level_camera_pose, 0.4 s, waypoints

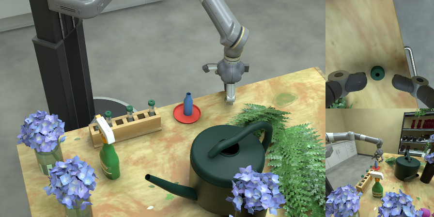R 240 1354 1406, 0 100 0, 0 0 100, 34, tips 0 -30 158, 30 122 159, 0 28 161, -30 124 157. Camera 1378, 0 71 70, 100 0 0
R560839602500600500500500600034t500500500i500500500m500500500r500500500

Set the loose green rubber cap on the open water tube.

R560842601500600501500499600034i500503497m500500499
